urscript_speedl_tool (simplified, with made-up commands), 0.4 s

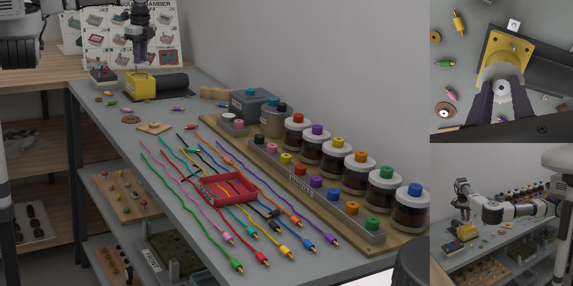R -233 543 1873, 0 100 0, 53 0 85, 23. Base. Camera 680, 2 41 91, 100 -5 0

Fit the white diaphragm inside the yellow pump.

speedl(in_tool([0.006, 0.007, 0.047, 0.00, 0.00, -0.05]), a=5)
rq_move(213)
set_base([0.000, 0.000, 0.000])
